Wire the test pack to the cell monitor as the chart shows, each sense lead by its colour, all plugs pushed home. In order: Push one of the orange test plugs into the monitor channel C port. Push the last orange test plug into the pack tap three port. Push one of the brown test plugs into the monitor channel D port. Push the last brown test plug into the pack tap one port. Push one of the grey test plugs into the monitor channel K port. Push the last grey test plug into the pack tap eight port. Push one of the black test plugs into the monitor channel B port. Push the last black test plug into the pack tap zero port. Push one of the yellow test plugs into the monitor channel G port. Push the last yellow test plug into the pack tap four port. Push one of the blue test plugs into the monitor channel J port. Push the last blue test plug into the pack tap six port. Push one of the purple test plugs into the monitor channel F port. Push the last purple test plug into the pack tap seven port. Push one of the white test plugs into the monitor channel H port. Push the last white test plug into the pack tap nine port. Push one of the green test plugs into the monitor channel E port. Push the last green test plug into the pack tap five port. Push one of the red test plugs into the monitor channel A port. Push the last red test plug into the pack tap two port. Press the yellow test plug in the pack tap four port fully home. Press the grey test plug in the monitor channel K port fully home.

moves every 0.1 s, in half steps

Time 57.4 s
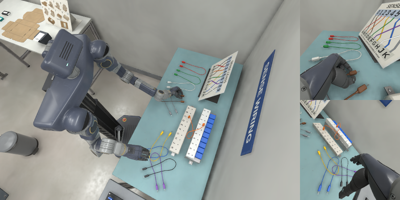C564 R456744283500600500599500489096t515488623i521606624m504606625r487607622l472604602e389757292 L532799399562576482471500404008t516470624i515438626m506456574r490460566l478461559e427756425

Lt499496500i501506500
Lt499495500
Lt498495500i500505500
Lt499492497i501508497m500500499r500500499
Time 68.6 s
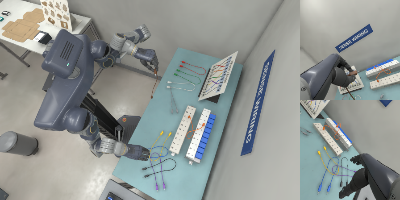C564 R456744283500600500599500489096t515488623i521606624m504606625r487607622l472604602e389757291 L488679380539589478414544525002t517466624i516443625m506455563r490457556l478458551e467687459

hold
hold
hold
hold
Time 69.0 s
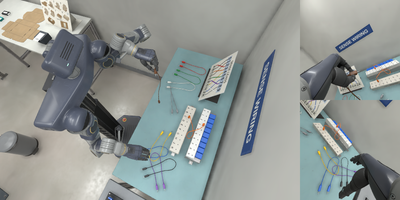C564 R456744283500600500599500489096t515488623i521606624m504606625r487607622l472604602e389757291 L488679380539589478414544525002t517466624i516443625m506455563r490457556l478458551e467687459

hold
hold
hold
hold
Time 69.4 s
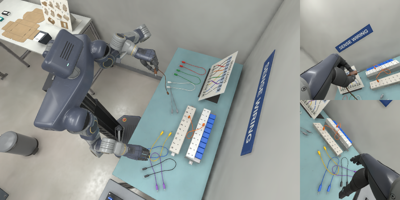C564 R456744283500600500599500489096t515488623i521606624m504606625r487607622l472604602e389757291 L488679380539589478414544525002t517466624i516443625m506455563r490457556l478458551e467687459

hold
hold
hold
hold
